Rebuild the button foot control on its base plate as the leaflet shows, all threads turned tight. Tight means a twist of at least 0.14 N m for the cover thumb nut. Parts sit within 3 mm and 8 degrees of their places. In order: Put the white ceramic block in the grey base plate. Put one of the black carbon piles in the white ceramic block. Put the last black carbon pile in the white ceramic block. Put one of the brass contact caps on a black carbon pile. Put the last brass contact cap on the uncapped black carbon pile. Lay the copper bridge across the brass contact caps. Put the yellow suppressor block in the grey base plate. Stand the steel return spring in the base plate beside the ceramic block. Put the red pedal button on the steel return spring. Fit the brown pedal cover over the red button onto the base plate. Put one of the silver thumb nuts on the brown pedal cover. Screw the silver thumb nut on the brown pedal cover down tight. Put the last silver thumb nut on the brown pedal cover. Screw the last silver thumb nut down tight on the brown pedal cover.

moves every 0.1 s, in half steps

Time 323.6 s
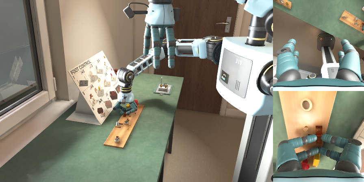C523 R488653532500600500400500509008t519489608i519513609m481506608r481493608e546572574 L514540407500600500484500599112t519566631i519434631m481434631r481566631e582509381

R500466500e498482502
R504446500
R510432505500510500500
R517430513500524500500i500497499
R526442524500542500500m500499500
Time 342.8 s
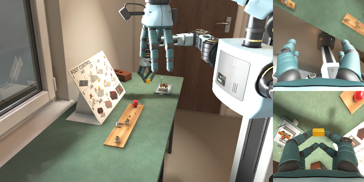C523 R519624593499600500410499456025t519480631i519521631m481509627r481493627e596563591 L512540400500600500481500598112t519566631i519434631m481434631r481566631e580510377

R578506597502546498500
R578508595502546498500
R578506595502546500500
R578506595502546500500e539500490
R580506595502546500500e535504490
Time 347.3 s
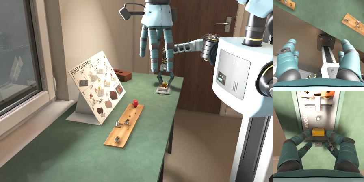C523 R553645636500600500403500526037t519473631i519527631m481526631r481474631e609568588 L512540400500600500481500598112t519566631i519434631m481434631r481566631e580509376

R500440496500498500500
R497420490502494500500e516484497
R484416473502482500500e518482495
R471424452504466500500t500504500i500495500m500495500r500504500e516486495
R453444427506450500500e510486497
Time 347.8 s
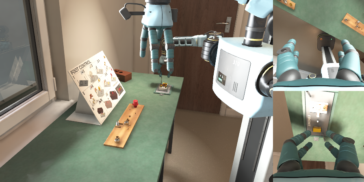C523 R549629631500600502401500513034t519475631i519525631m481525631r481475631e613565588 L512540400500600500481500598112t519566631i519434631m481434631r481566631e580509376

R442466409508438500500t500504500i500495500e502490500
R438484398508432500500t500504500i500495500m500496500r500504500e494492502
R435496394508430502500t500502500i500496499m500496499r500504500e486494505
R435502392508428502500t500503500i500498500m500498500r500502500e484498505
R437506390506428504500i500496499m500496499r500503499e478502507
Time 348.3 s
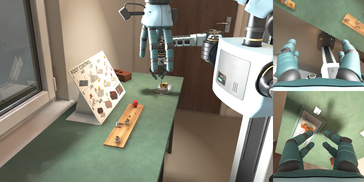C523 R535627609497600509407501462024t519480631i519520631m481519631r481480631e612563588 L512540400500600500481500598112t519566631i519434631m481434631r481566631e580509377

R437506390506428506500t500499500i500501500m500501500r500499500e472504508
R437506388506430506500t500503499i500495499m500495499r500505499
R437504388506428508500t500500501i500501501m500501501r500500501
R441506387504428508500
R441506387502428508500t500499501r500498501
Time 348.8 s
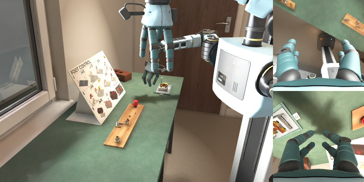C523 R521629585488599510440501420022t519480631i519519631m481518631r481482631e604563590 L512540400500600500481500598112t519566631i519434631m481434631r481566631e580509376

R443506387502430508500
R443506387502430508500m500501500
R445506387503430510500e434506504
R447506387501430510500e430508500
R447504389499430510500e426508498
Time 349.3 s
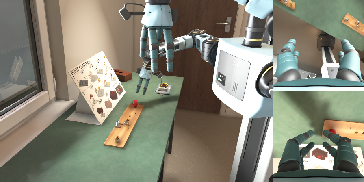C523 R508630560478598503490501401023t519480631i519519631m481519631r481481631e590563592 L512540400500600500481500598112t519566631i519434631m481434631r481566631e580510377

R447504387499428510500
R449504389499428510500
R449506389497428510500
R451506389495430510500
R451506391494430508500
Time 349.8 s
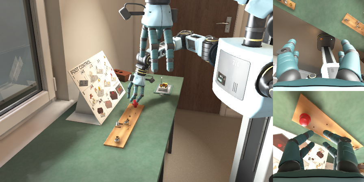C523 R497632535474596488543500410023t519480631i519519631m481519631r481481631e572564589 L512540400500600500481500598112t519566631i519434631m481434631r481566631e581509377

R451504391494430508500
R451504393492430508500e412502463
R451504393492430508500
R454504399492432508500
R456504402492434506500
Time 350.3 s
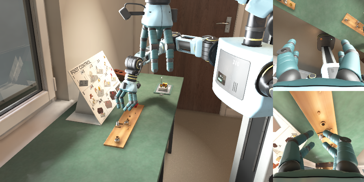C523 R486633512480594471583500444023t519480631i519519631m481519631r481481631e552565581 L512540400500600500481500598112t519566631i519434631m481434631r481566631e581509376

R461504412490440505500
R465506422492448504500
R470508438492458504500
R477512451494468502500
R486516469496478502500
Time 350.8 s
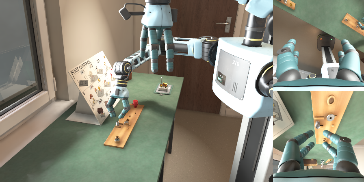C523 R479635496491592461597499476023t519480631i519519631m481519631r481481631e540568570 L512540400500600500481500598112t519566631i519434631m481434631r481566631e581509376

R493516484
R500512494
R500506498
R502502500500500500500
hold
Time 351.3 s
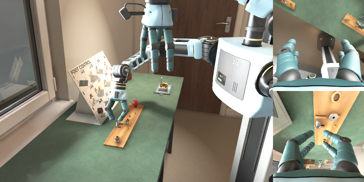C523 R479638495492591460598500479023t519480631i519519631m481519631r481481631e538569568 L512540400500600500481500598112t519566631i519434631m481434631r481566631e581509376

hold
hold
R502512502
R502524504
R502532504
R502528502
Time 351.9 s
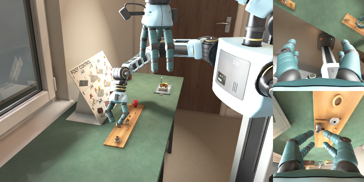C523 R479642496492591460598500480023t519480631i519519631m481519631r481481631e538570568 L512540400500600500481500598112t519566631i519434631m481434631r481566631e581509376

R502518500
hold
hold
Rt500506500i500494500m500495500r500505500
hold
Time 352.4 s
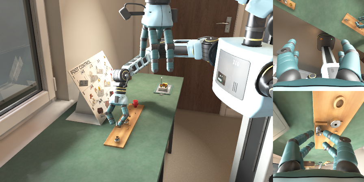C523 R479644496492591460598500479018t519483632i519517631m481518631r481482631e538571567 L512540400500600500481500598112t519566631i519434631m481434631r481566631e581509376

Rt500506500m500495500r500505500
Rt500506500i500494500m500495500r500505500
Rt500503500i500498500m500495500r500505500
Rt500502499i500497499m500498500r500502500
Rt500505497i500491496m500495497r500505497
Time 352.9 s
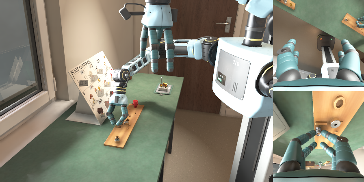C523 R479644496492591460598500479011t519487632i519514632m481512631r481489631e538571567 L512540400500600500481500598112t519566631i519434631m481434631r481566631e581509376

hold
Rt500506498i500490497m500495498r500505498
Ri500491497
hold
hold
R502484500e498488500
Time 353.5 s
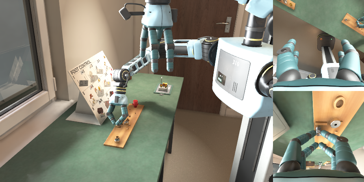C523 R479644496492591460598500479010t519488631i519513632m481507629r481493629e538571567 L512540400500600500481500598112t519566631i519434631m481434631r481566631e581509376

R502468502
R506446508500496502500
R513434517500488500500
R527434540500472500500
R542444562500458500500
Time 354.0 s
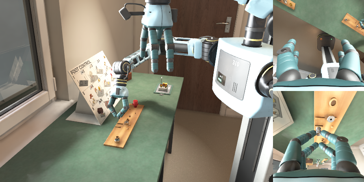C523 R481633499494591460599500486010t519488631i519513632m481507629r481493629e540567571 L512540400500600500481500598112t519566631i519434631m481434631r481566631e581509376

R555462583500446500500
R562476592500440500500
R564488598500436498500
R564494600500436498500
R564496600500436498500
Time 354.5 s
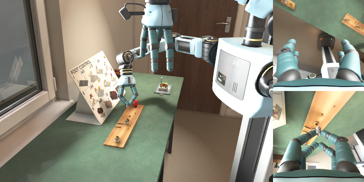C523 R493628519511591461596501529010t519488631i519513632m481507629r481493629e552565580 L512540400500600500481500598112t519566631i519434631m481434631r481566631e581509376

R564498600500436498500
R564498602502434498500
R564498602502434500500
R562498602500434500500
R562498602500436500500
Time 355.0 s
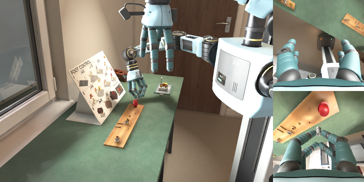C523 R507628541528591470571501570010t519488631i519513632m481507629r481493629e562564586 L512540400500600500481500598112t519566631i519434631m481434631r481566631e581509376

R562498604502436498500
R562498604502436498500
R562500604502436498500
R562498604502434500500
R560498605502434500500
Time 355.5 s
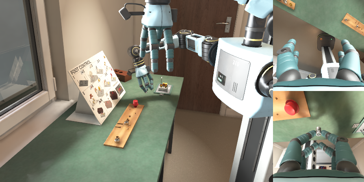C523 R521627564538591486531501595010t519488631i519513632m481507629r481493629e573563590 L512540400500600500481500598112t519566631i519434631m481434631r481566631e581509376

R560498605502434500500
R558498605502436498500e555498509 Le498500500
R558498605502436498500
R558498605502436498500
R558498605502436500500
